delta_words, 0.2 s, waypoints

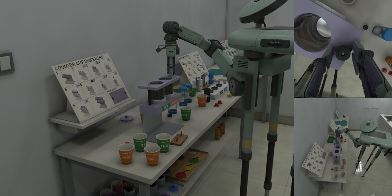R 122 357 1649, -1 100 0, 8 0 100, 39. Base. Camera 682, -1 29 96, 100 4 0

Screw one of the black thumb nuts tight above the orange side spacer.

R right 0 ccw 28 B500500500
